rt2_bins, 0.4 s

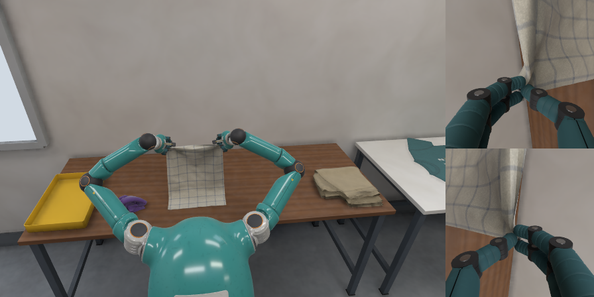R 577 -136 1131, 79 26 -56, 54 17 83, 0, tips 0 -12 144, 12 0 146, -12 0 146. L 573 132 1132, 79 -26 -56, -53 18 -83, 0, tips 0 10 145, 12 -1 146, -12 -3 147. Base. Camera -706 -11 1877, 85 -9 -52, -11 -99 0

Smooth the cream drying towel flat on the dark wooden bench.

0 158 128 102 125 139 115 255 128 128 128 128 128 128 128 128 128 159 128 102 131 139 140 255 128 128 128 128 128 128 128 128 128 128 128 128
